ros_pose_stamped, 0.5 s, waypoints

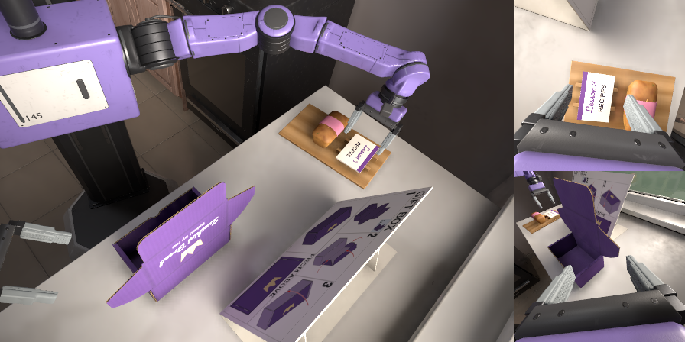R 524 -42 223, 29 81 -50, 95 -29 8, 94. L 391 711 96, 13 -33 -93, -89 -44 3, 94. Base. Camera 825 148 828, -49 27 -83, 39 92 7
right_pose: {position: {x: 0.5239, y: -0.0419, z: 0.2226}, orientation: {x: -0.686, y: -0.530, z: -0.421, w: 0.269}}
right_gripper: {position: 0.0940}
left_pose: {position: {x: 0.3911, y: 0.7111, z: 0.0964}, orientation: {x: 0.837, y: -0.515, z: 0.145, w: 0.110}}
left_gripper: {position: 0.0940}
base: {forward: 0.0000, left: 0.0000, turn_left: 0.000}

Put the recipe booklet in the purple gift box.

right_pose: {position: {x: 0.5241, y: -0.0424, z: 0.2224}, orientation: {x: -0.686, y: -0.530, z: -0.421, w: 0.269}}
left_pose: {position: {x: 0.4052, y: 0.6822, z: 0.0315}, orientation: {x: 0.838, y: -0.503, z: 0.182, w: 0.110}}
